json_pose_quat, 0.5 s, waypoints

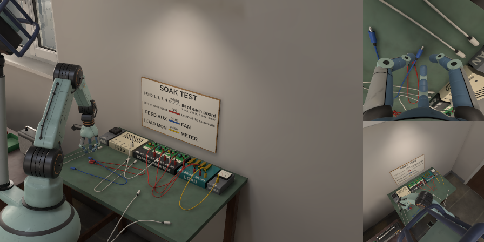R 421 251 59, 0 0 -100, 99 -14 0, 27, tips 0 -28 146, 20 12 148, -12 7 146. Base. Camera -760 -1142 1131, 74 51 -45, 58 -81 3
{"arm": {"position": [0.421, 0.251, 0.059], "rotation": [0.001, 0.753, 0.657, 0.002], "gripper": 0.027, "thumb": [0.000, -0.028, 0.146], "index": [0.020, 0.012, 0.148], "middle": [-0.012, 0.007, 0.146]}, "base": [0.000, 0.000, 0.000]}

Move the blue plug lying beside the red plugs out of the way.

{"arm": {"position": [0.418, 0.246, 0.040], "rotation": [0.001, 0.745, 0.667, 0.002], "gripper": 0.021, "index": [0.013, 0.007, 0.147], "middle": [-0.012, 0.006, 0.146]}}
